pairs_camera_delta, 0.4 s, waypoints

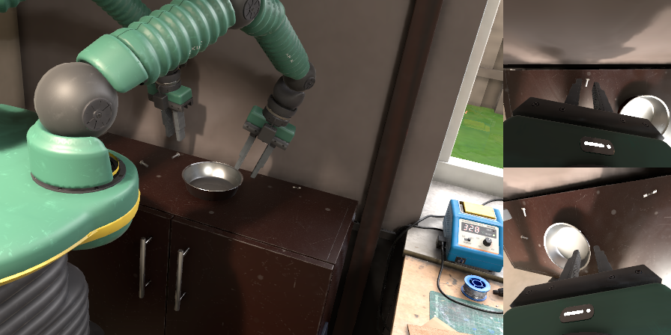R -11 0 1257, -44 77 46, 88 47 6, 32. L -203 -91 1399, 3 78 63, 83 33 -45, 26. Base. Camera 651, 11 -88 -45

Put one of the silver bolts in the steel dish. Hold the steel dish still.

R: position x=-13 y=+28 z=+18 grip=-7 | L: position x=+4 y=+34 z=+26 rotation rx=-0.4 ry=-0.4 rz=+0.1 grip=-3 | base forward=+0 left=+0 turn_left=+0.0
